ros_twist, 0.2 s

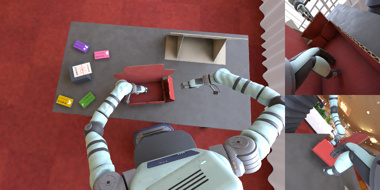R 381 -242 899, 7 34 -94, 19 92 35, 40, tips 12 13 104, 18 65 105, 3 65 105. L 448 27 794, 0 1 -100, 3 100 1, 26, tips 15 -20 104, 18 -59 104, 4 -58 104. Base. Camera 199 66 1886, 21 -4 -98, -27 -96 -2

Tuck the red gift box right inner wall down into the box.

right_twist: {linear: {x: 0.019, y: 0.017, z: -0.092}, angular: {x: 0.00, y: 0.00, z: 0.04}}
right_gripper: {position: 0.039}
right_thumb: {thumb_x: 0.000, thumb_y: 0.000, thumb_z: 0.000}
right_index: {index_x: 0.000, index_y: 0.000, index_z: 0.000}
right_middle: {middle_x: 0.000, middle_y: 0.000, middle_z: 0.000}
left_twist: {linear: {x: 0.001, y: 0.002, z: -0.001}, angular: {x: 0.00, y: 0.00, z: 0.00}}
left_gripper: {position: 0.000}
left_thumb: {thumb_x: 0.005, thumb_y: -0.051, thumb_z: -0.025}
left_index: {index_x: -0.005, index_y: 0.034, index_z: -0.011}
left_middle: {middle_x: 0.000, middle_y: 0.020, middle_z: -0.006}
cmd_vel: {linear: {x: 0.000, y: 0.000}, angular: {z: 0.00}}
